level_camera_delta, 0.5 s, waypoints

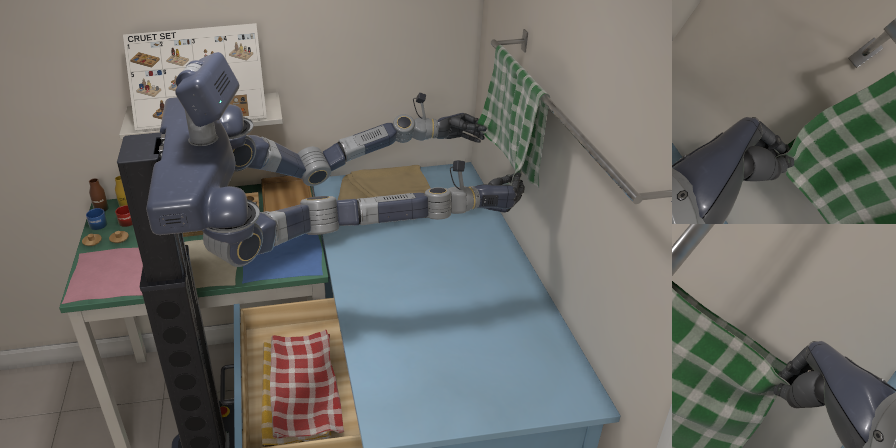R 431 951 1560, 61 2 79, 79 2 -61, 0, tips 16 41 125, 22 49 125, 5 47 126, -13 47 122, -28 49 109. L 395 955 1856, 79 3 -61, -61 -3 -79, 0, tips 18 -46 124, 22 -56 127, 4 -42 122, -13 -47 121, -28 -49 109. Base. Camera 2117, -3 57 82, 100 4 0

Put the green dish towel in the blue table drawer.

R380446471495500535500t505538479i497478489m500489494r500500500 L377443481495500534500t502465479i497527488m501503497r500499500l500500500 B500500500
